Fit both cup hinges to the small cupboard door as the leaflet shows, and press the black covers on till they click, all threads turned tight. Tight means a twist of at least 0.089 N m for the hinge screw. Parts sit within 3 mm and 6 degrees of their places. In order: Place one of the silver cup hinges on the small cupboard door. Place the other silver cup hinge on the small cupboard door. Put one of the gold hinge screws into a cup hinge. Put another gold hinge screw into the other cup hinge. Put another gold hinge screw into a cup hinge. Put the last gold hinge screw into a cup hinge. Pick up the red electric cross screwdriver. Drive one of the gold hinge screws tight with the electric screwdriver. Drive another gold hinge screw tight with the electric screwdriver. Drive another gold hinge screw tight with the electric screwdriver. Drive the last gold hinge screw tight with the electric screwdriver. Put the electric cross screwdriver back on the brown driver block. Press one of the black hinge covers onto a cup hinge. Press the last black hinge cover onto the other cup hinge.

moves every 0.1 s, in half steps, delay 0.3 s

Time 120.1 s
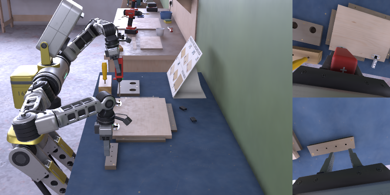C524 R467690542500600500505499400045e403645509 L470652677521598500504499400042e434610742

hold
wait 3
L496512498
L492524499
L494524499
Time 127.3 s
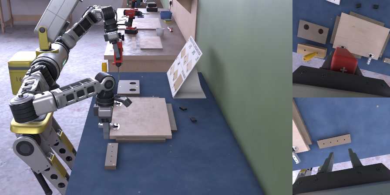C524 R467669542500600500505500400045e404625509 L469630679521598502509500400042e431590744

hold
hold
hold
hold
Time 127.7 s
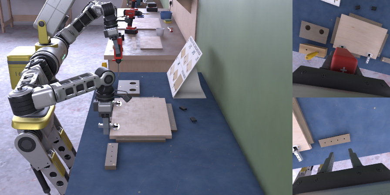C524 R467666542500600499505499400045e404621509 L469628679521598502509500400042e432586744

L498504520
L498512544
L497522575
R498500500 L496528593
L495530603
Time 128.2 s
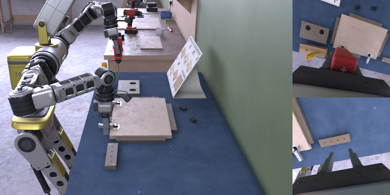C524 R467666542500600500505500400045e404622509 L468628682521598502509500400042e429589748

L493530605
L491530603500502500500
L485528602
L466522595
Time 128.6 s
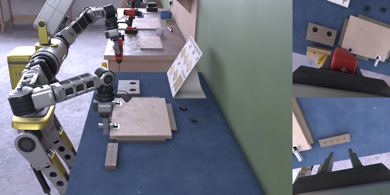C524 R467666542500600500505500400045e403622509 L468634699521598501509499400042e420598758

L444516587
L424510573502500500500
L417504560
L430502544
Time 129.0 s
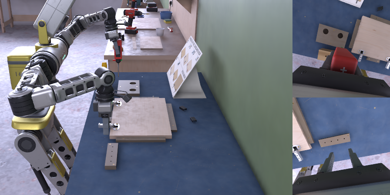C524 R467666542500600500505500400045e403622509 L464641721521598501508499400042e403612767

L451500531
L475498516e482520496
Le498512500
hold
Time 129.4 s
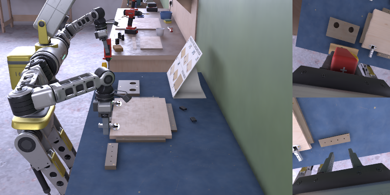C524 R467666542500600500505500400045e403622509 L447643736522598501508500400042e381626768

L500498498
hold
hold
hold
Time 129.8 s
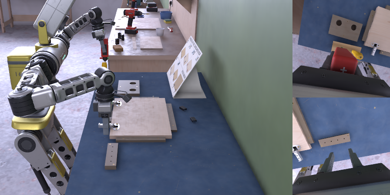C524 R467666542500600500505500400045e403622509 L445643737521598502508500400042e381628768

L498510498
L498524498
L498526498
L498522498
L498522498
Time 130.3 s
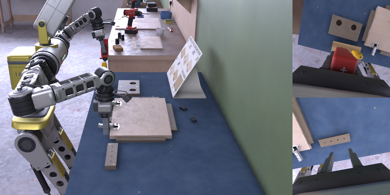C524 R467666542500600500505500400045e403622509 L445645737521598502508500400042e380629768

L500526500
L500538500
L500550500
L500554500
